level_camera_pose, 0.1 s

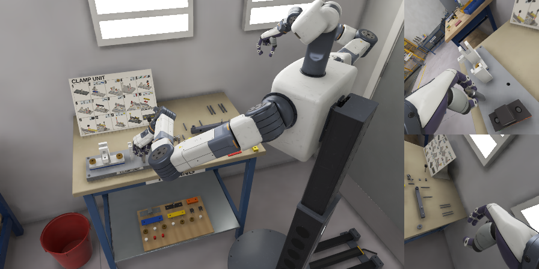R 331 630 1427, 0 100 1, -85 0 53, 36, tips 15 21 124, 24 72 125, 6 72 125, -10 40 66, -22 39 59. L -255 928 998, -3 100 0, 95 3 31, 13, tips 15 -32 124, 23 -62 125, 6 -59 125, -10 -43 56, -22 -42 51. Base. Camera 1015, 1 63 77, 100 -2 0
R583657607500600501415500553036t500500500i500500500m500500500r500500500l500500500 L436732500497600500595503531013t500500500i500500500m500500500r500500500l500500500 B500500500

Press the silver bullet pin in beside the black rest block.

Rt500499500 L436732500496600500595503531000t504481493i498514495m500505498l501501501
